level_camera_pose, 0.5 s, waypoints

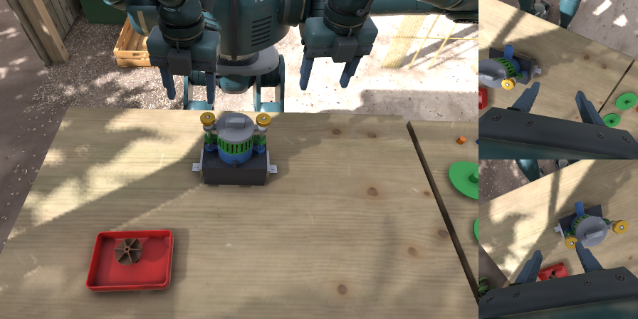R -82 408 444, 0 100 -1, 99 0 -13, 65. L 174 400 476, 0 100 1, 99 0 10, 70. Base. Camera 640, 2 81 58, 100 -2 0
R479602361500600499599500487065 L543600369500600501599500510070 B500500500

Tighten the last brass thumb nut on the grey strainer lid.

R459600370500600499599500487070
